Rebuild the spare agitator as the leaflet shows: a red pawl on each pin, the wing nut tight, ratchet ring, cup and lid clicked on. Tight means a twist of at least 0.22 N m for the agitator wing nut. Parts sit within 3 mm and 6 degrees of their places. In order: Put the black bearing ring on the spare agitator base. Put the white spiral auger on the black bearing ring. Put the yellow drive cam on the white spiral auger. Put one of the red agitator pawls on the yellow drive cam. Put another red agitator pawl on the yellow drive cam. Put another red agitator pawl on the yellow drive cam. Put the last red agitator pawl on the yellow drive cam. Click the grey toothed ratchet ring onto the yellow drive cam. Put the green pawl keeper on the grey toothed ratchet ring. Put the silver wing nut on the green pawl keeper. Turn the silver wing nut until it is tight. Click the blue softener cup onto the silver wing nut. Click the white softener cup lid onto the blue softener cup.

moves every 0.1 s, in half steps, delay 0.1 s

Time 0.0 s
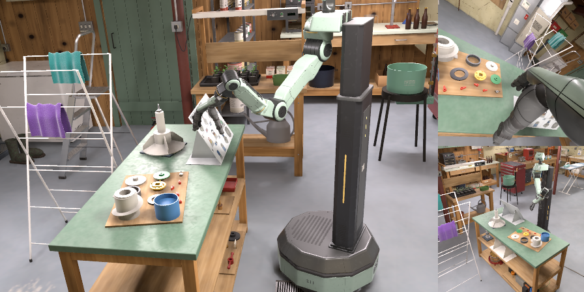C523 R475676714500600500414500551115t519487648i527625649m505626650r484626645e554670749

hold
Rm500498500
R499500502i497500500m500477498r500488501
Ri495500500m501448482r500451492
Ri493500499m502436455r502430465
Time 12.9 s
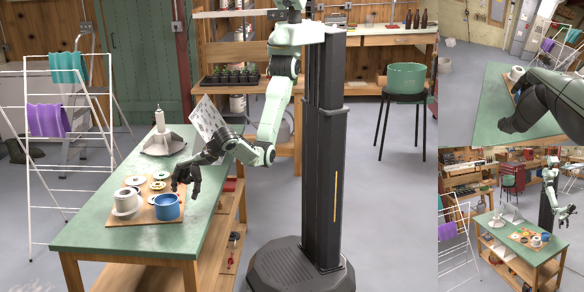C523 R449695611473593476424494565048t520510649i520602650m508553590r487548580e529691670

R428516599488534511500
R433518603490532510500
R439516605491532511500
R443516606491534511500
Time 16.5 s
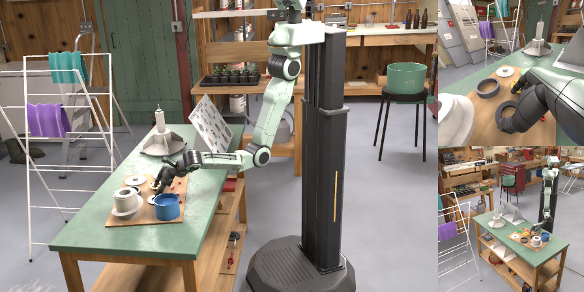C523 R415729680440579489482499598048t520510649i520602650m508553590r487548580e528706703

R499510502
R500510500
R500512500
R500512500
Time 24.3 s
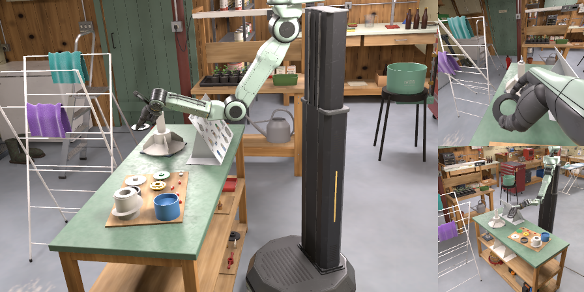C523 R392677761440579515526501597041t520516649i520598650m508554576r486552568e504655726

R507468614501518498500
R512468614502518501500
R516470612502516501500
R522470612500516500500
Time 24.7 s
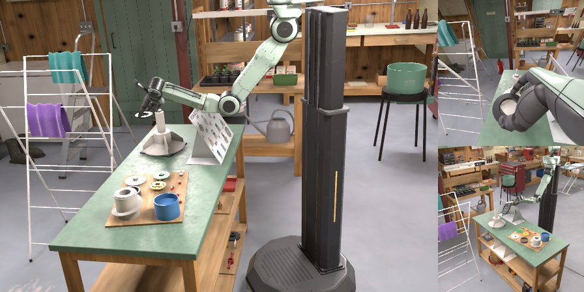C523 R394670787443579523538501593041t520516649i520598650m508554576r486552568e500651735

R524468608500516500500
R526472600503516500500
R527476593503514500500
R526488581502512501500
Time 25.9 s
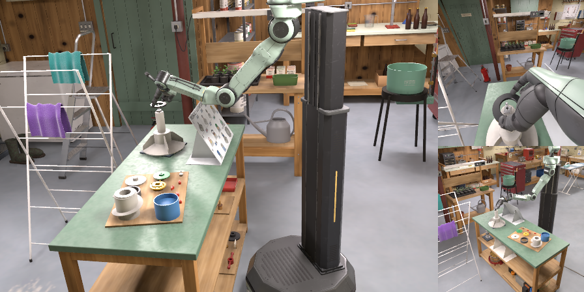C523 R405674827448579534554499584041t520516649i520598650m508554576r486552568e501648750

hold
hold
hold
hold
R498512509497502500500
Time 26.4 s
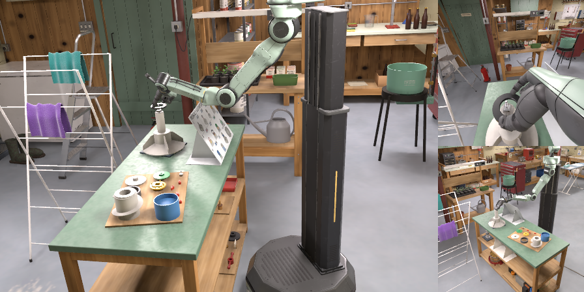C523 R405675826448579534554499584041t520516649i520598650m508554576r486552568e501649750

R496524515
R496528515
R497524510
R499520504
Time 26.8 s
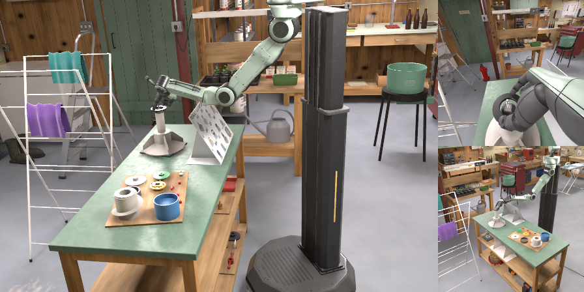C523 R404681829449579533555500583041t520516649i520598650m508554576r486552568e500647751

R500518500
R500518500
R500520500
R500528500
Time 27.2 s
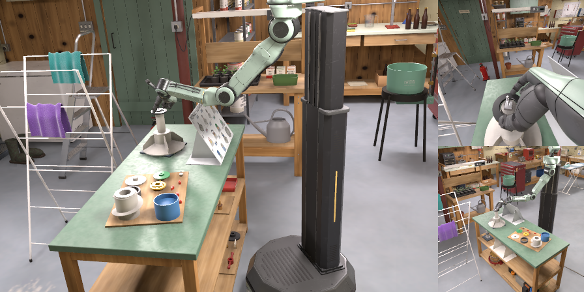C523 R404685830449579534555500583040t520517649i520598650m508554576r486552568e500647751

R501540498
R500560497
R498588499
R497612500
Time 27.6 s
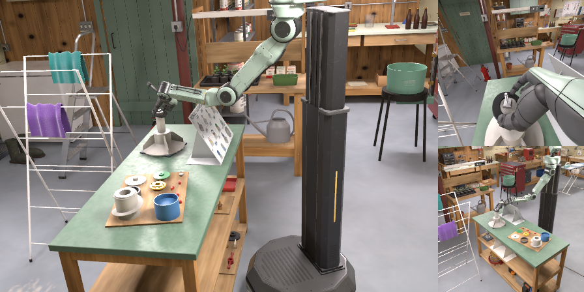C523 R405687829446576536555500584040t525517648i523598650m508554576r486552568e500647751

R493634502
R481518510498500499500
R477518515
R478518518
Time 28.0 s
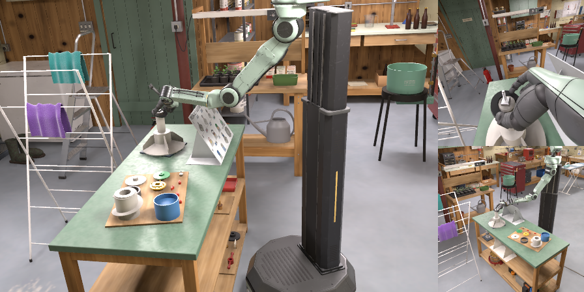C523 R404687829444574538554498584039t524519648i521599650m508554576r486552568e502650750

hold
hold
R506488492500500500500
hold
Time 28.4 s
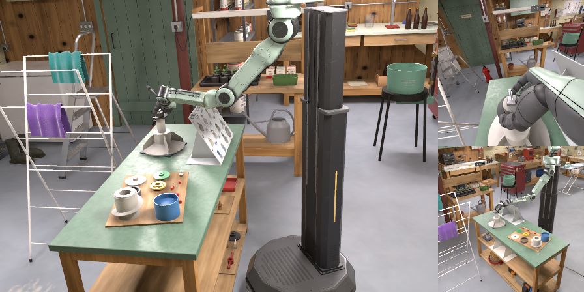C523 R402690831445575536554499584037t523519648i521596650m508554576r486552568e500648751

hold
hold
hold
hold
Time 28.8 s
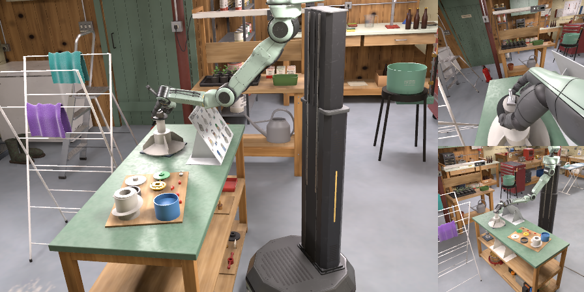C523 R402690831445575536554499584037t523519649i521596650m508554576r486552568e500648751

R507500495t498515498i501483498
Rt498512498i500486498
Rt498510499i500489499
R508500494497500497500t498508499i500490499
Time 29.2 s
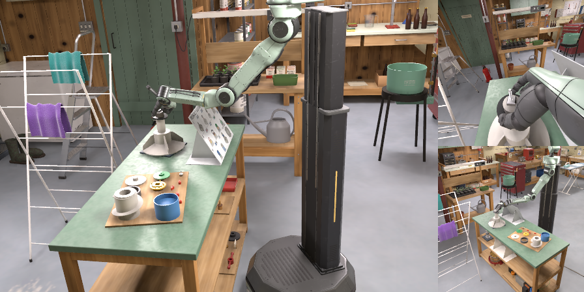C523 R402690831445575536554499584037t523519649i521596650m508554576r486552568e500648751

R511500493t498507499i500492499
R511500493498502496500t497506499
R508502494498502496500t498503500i500494500
R504502493498500496500t499505499i500490499
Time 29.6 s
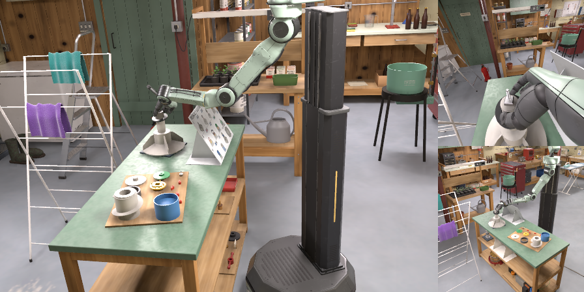C523 R404691830447577535555500584029t521524648i521590649m508554576r486552568e500648751

R504502495498500496500t500506500i500494500
hold
Rt500505500i500494500
Ri500494499
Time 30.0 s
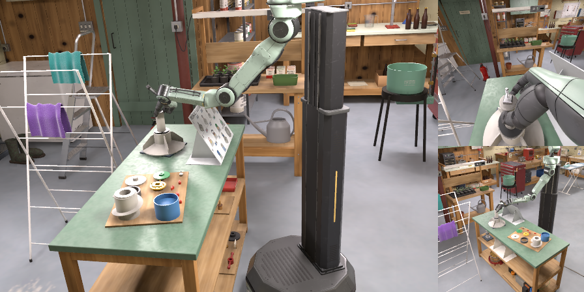C523 R404691830448578535555499584026t520526648i520588650m508554576r486552568e500648751

R500500500t500502500i500498500
Rt500500499i500501500
Rt500499500
Rt500499500i500501500
Rt500499500i500501500
Rt500498500i500503500
Rt500493500i500506500m500499503r500499502
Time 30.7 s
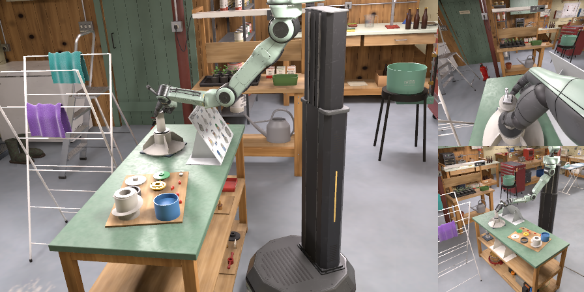C523 R404691830448578535555499584029t520524648i520591650m508554576r486552568e500648751

Rt500489500i500509500m500499507r500498506
Rt499487500i499511500m500498509
Rm500499508r501499507
Rm500500506r501499506
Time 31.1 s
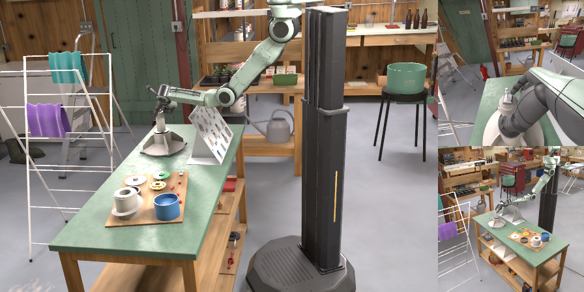C523 R404691830448578535555499584047t520511648i520603650m508551585r486550574e500648751

Rm500501504r501499505
Rr500499503
R500498500
R500482500t500496501i500504500m500500501
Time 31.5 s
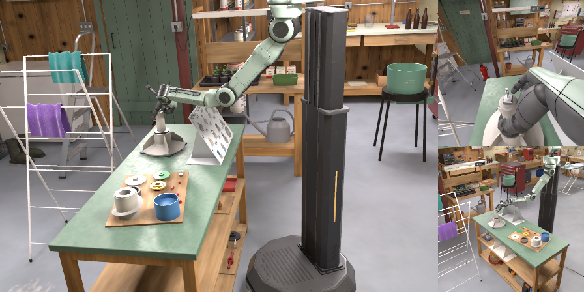C523 R404691830448578535555499584050t519509648i519604650m508552589r487548579e500648751

R497462500t500492501i500507500
R491434498501498498500t500490500i500510500
R486410491500496497500t500489500i500510500
R476406467498486493500t500489499i500510499
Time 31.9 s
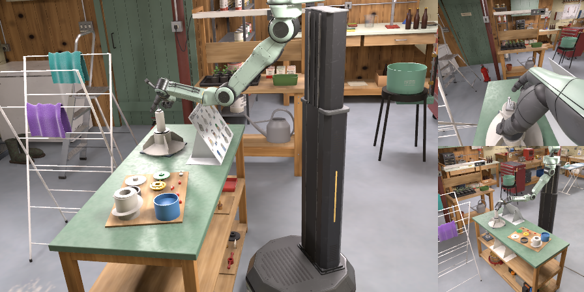C523 R403677829448579534554499584066t519498649i519615650m508552590r487548579e498646751

R462416440497476487500t500489499i500510499
R451444415497466485500i500507498
R444474399497460482500
R445502394497458482500
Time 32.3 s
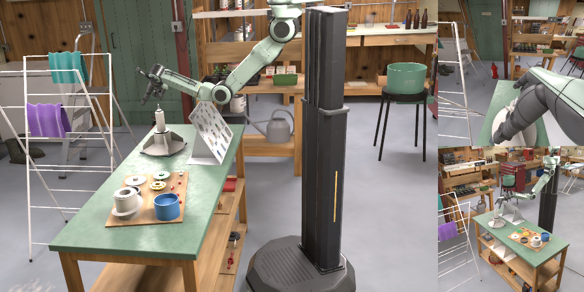C523 R392665811451585520532496595080t519488648i519621650m508552590r487548579e494643746

R446516393498456483500
R451524390500456484500
R455524388500456484500
R461524384500456484500
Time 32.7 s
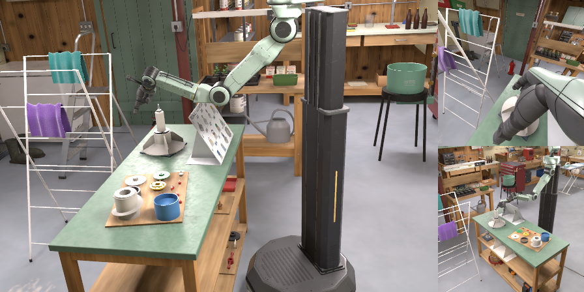C523 R382669786459591505498494600079t519487648i519620650m508552590r487548579e492643739

R463524381500456484500
R469524381501456486500
R473522382503456487500
R479522381503456487500
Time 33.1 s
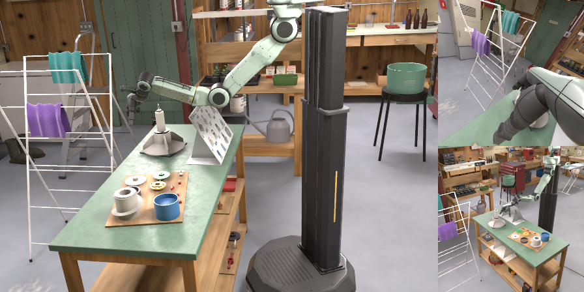C523 R375675759471595495465494593079t519487648i519620650m508552590r487548579e490642730

R483520379503456487500
R487520378503454490500
R491520379503454490500
R497520378505454491500
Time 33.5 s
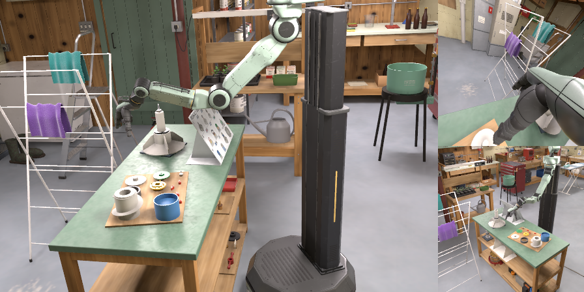C523 R372679732483598490435496576079t519487648i519620650m508552590r487548579e490642722

R501518376505454491500
R507518376506454492500
R510516376506454492500
R517518376505454494500
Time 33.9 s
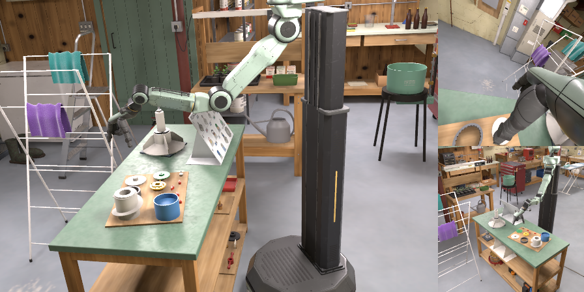C523 R373683704493599491412498548079t519487648i519620650m508552590r487548579e490641713

R518516378507454495500
R522516386507456495500
R524512393505460497500
R525512404504464498500
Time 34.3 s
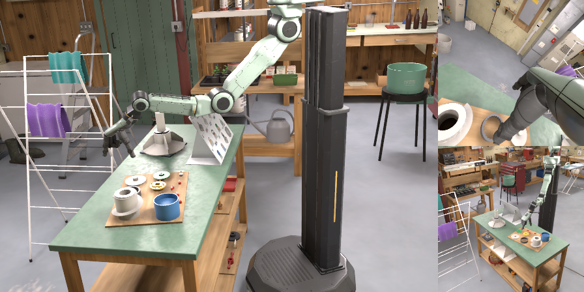C523 R378687679499600496401499516079t519487648i519620650m508552590r487548579e491641705

R525510414503466500500
R524508427503470500500
R522508435501476498500
R518506447501480498500
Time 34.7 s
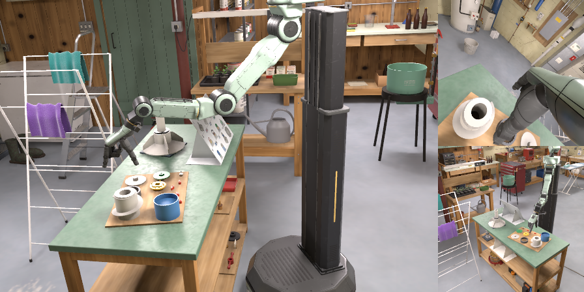C523 R383689662500600499400500493079t519487648i519620650m508552590r487548579e493641700

R516504456502482501500
R513504469502486501500
R511504478500490500500
R506502487
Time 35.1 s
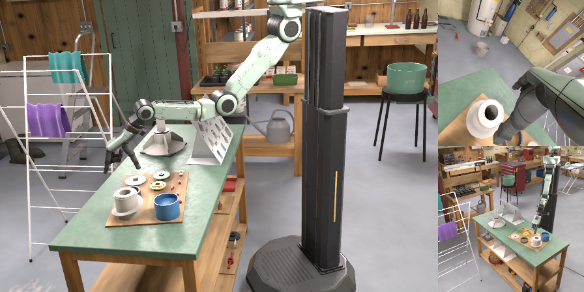C523 R386690654500600500402500482079t519487648i519620650m508552590r487548579e494641697

hold
hold
hold
R499502502
R500512500e498512499
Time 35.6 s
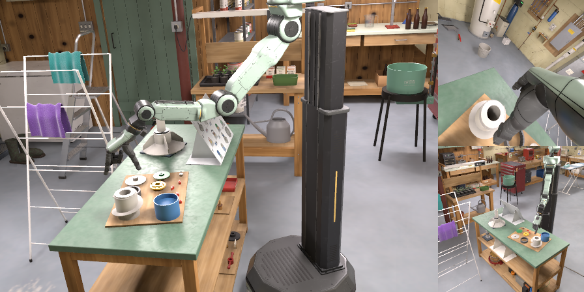C523 R386690653500600500402500482079t519487648i519620650m508552590r487548579e494641697

R500528500e498530499
R500544500e500540500
R500552500e500540500
R500544500e500538500
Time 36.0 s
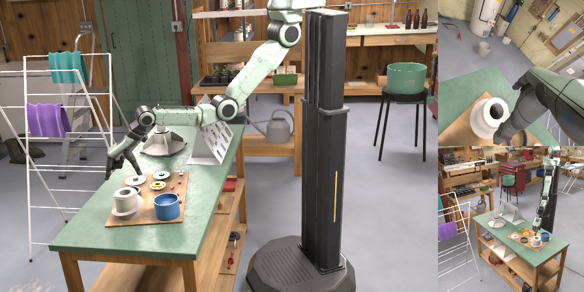C523 R386699653500600500402500482079t519487648i519620650m508552590r487548579e494648697

R500538500e500538500
R500534500e498538499
R502538501e500540500
R500532500e500538500
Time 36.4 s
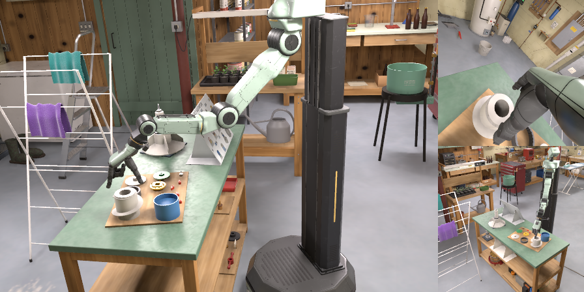C523 R386707653500600500402500482079t519487648i519620650m508552590r487548579e494657697

R500518500e498530499
hold
hold
hold
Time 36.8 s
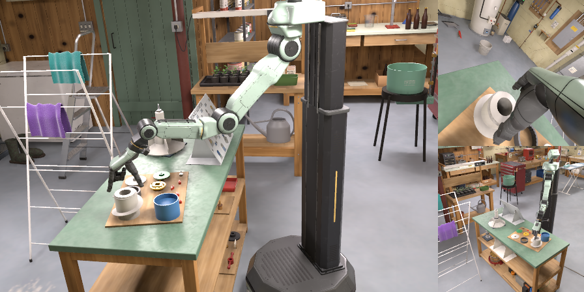C523 R386709653500600500402500482079t519487648i519620650m508552590r487548579e494660697

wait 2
Ri501506498
Ri503506499m500500508
Ri506506499m499505529
Ri508504499m499534552
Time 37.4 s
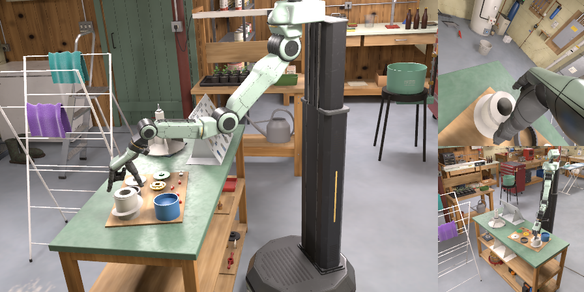C523 R386710653500600500402500482081t519487648i521623649m508552595r487548579e494660697

Ri508501500m499561548
Rm500564528
Rm502540507
Rm502519500
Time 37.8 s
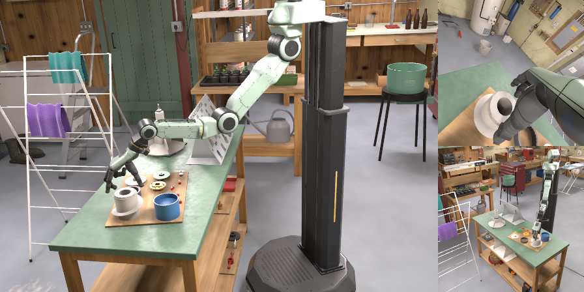C523 R386710653500600500402500482114t519487648i530625649m506615650r487548579e494660697

hold
hold
hold
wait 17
R502510501t500503501i500496501m500497500
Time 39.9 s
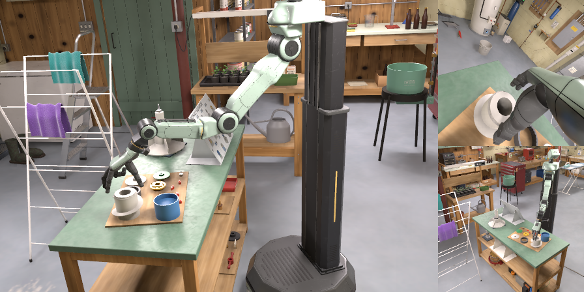C523 R386710653500600500402500482115t519487648i530625649m508626649r487548579e494660697

R502522501501498498500m500496500
R500528500
R500526500t500503500i500498500
R500524500t500506500i500495500m500495500
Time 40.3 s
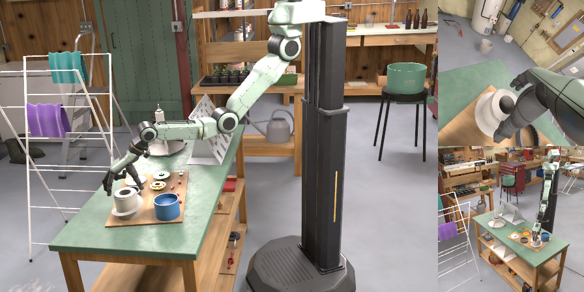C523 R386714654501600500402501481113t519490648i530622650m508622649r487548579e494660697

R502520501t500504500i500497500m500499500
R500512500t500507502i500497501m500495501r500500499
R500508500t500501500i500499500m500498500r500500501
R500504500t500506501i500497501m500496501r500501500
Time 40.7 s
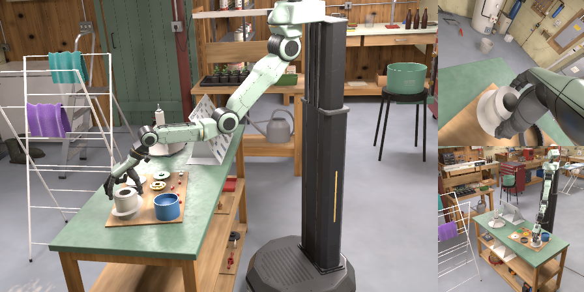C523 R386718654501600500402501481102t519497650i530617650m508618650r487548579e494660697

Rt500513501i500493501m500493500r500501497
Rt500497499i500500499m500499500r500500501
Ri500499499m500497500r500499501
R500500500t500499500i500502500m500498500
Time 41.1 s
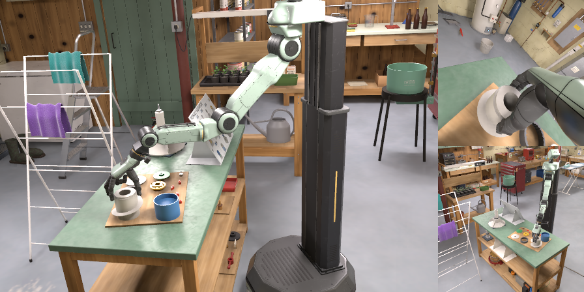C523 R386718654500600500402501481095t519501650i530614650m508614650r487549579e494661697

Rt501514501i500495501m500491500r500500497
Rt501525501i500490501m500487499
Rt501524500i500489501m500487499r500500496
Rt500523500i499490501m500486499r500500496
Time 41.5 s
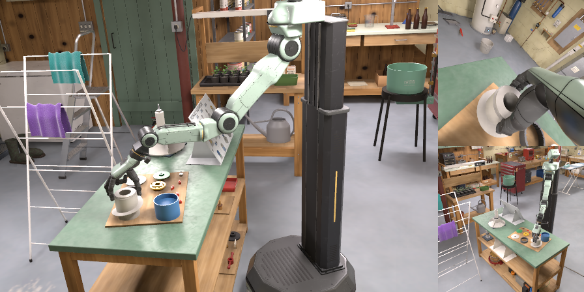C523 R386719654500600500402501481089t520504650i531612651m508611650r487548577e494661697

Rt500523499i499489501
Rm500486499r500500497
Rr500501497
hold
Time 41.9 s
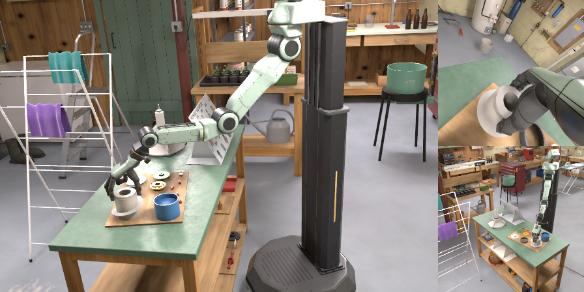C523 R386719654500600500402501481088t520504650i530612651m508611650r487548573e494661697

Rr500501497
hold
R500496500r500501497
R500482500
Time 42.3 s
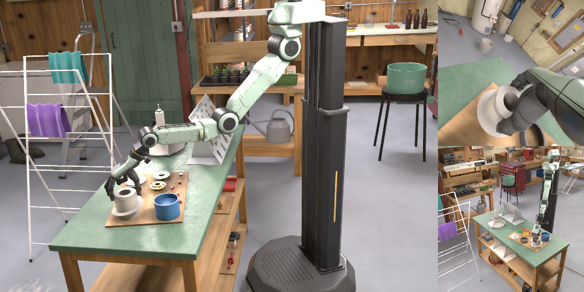C523 R386719654500600500402500481088t520504649i530612651m508611650r487550569e494661697

R497464503
R492440516500502500500r500501499
R485424534500504500500
R471430567498506499500
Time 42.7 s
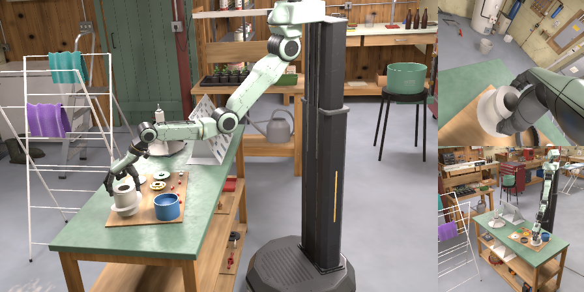C523 R385709656500600500402500482088t520504649i531612651m508611650r487551567e493660699

R458444595500508497500
R455454611500510497500
R460456615498512499500
R467456615498510499500
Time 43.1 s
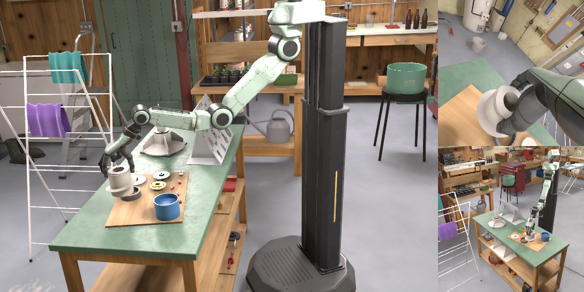C523 R377698677502600499401502489088t520504649i531612651m508611650r487551567e487656708

R470456615500510497500
R474456616501510498500
R478456617500510500500
R486458618500510500500
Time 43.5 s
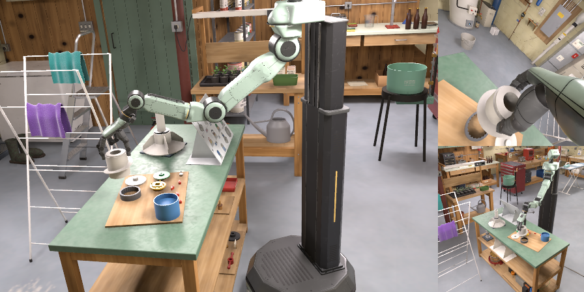C523 R371688703503600499400503496088t520504649i531612651m508611650r487551567e482652719

R488456618500508500500
R493454619500508500500
R498454618500510500500
R503456619500510500500
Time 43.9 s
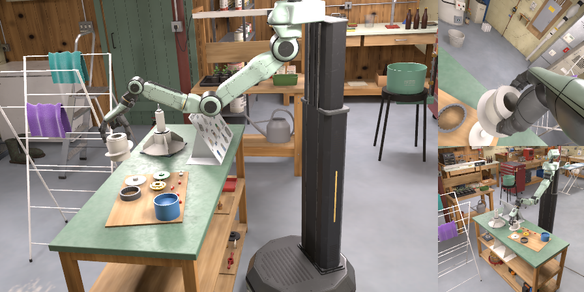C523 R369679729502600498400503503088t520504649i531612651m508611650r487551567e479648732

R508458619500508500500
R511456618500508500500
R517454618500508500500
R521454616500506500500
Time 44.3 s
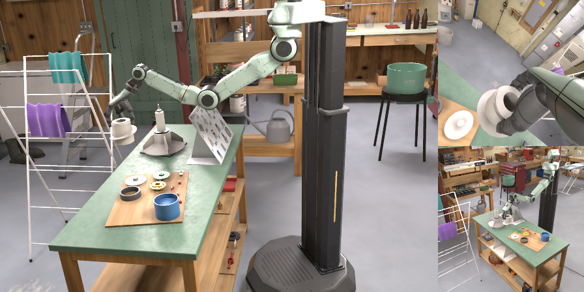C523 R371670755502600497401502510088t520504649i531612651m508611650r487551567e478644745

R526456615500506500500
R531456614502508501500
R535456615503508500500
R539454610501506498500
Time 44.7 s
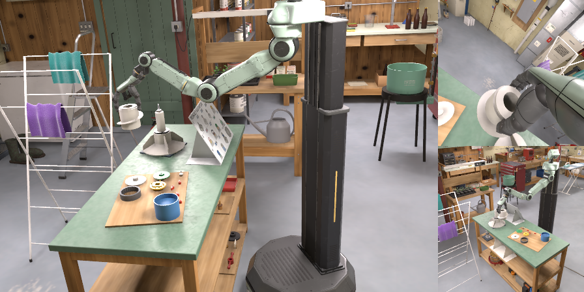C523 R377660781501600498401502515088t520504649i531612651m508611650r487551567e480640758

R544454609500506500500
R548456608502506501500
R551456605502506501500
R550460596503506500500
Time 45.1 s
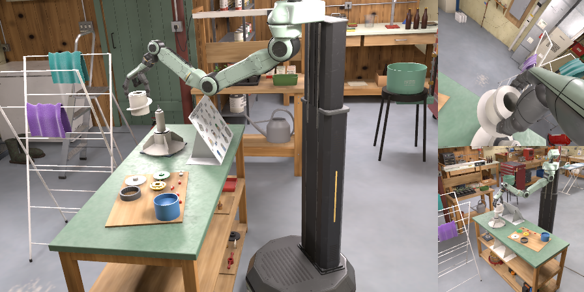C523 R387651805501600498402501519088t520504649i531612651m508611650r487551567e483636771

R549462588503506500500
R550472578502506501500
R546488570502504501500
R536514553501502498500
